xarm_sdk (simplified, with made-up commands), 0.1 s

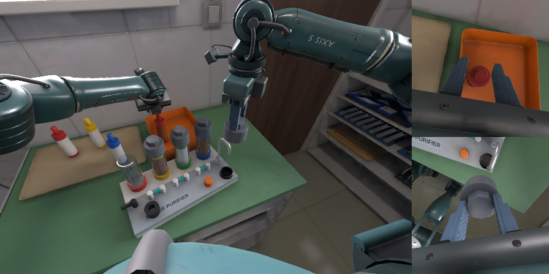R 421 -180 1100, 0 0 -100, 75 -66 0, 37. L 708 30 984, 66 8 -75, 13 -99 0, 36. Base. Camera 110 -21 1361, 71 -18 -68, -25 -97 0
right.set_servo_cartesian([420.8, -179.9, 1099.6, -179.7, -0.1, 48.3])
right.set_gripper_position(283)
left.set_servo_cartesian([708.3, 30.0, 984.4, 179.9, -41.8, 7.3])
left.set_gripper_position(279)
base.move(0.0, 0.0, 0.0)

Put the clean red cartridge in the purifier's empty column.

right.set_servo_cartesian([420.8, -179.6, 1099.9, -179.8, -0.1, 48.5])
right.set_gripper_position(207)
left.set_servo_cartesian([707.3, 73.2, 1004.5, 180.0, -40.4, 8.8])
base.move(-0.1, -0.1, 0.0)
